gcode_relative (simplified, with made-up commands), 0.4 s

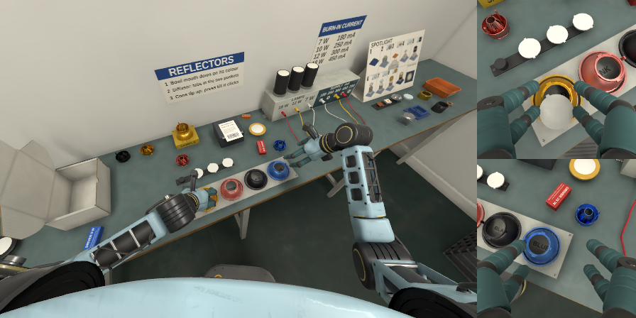R 541 -188 921, 34 40 -85, 76 -65 0, 74, tips 19 -45 131, 19 45 131, -19 45 131, -19 -45 131. L 376 150 876, 58 -3 -82, -5 -100 0, 41, tips 19 29 131, 19 -29 131, -19 -29 131, -19 29 131. Base. Camera 125 5 1456, 58 4 -82, 7 -100 0

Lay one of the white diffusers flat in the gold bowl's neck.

T1 G91 G1 X0.0 Y0.0 Z0.0 A0.0 B0.0 C0.0 S74.0
T2 G91 G1 X7.7 Y-1.0 Z-7.8 A-0.8 B-7.3 C0.3 S41.2
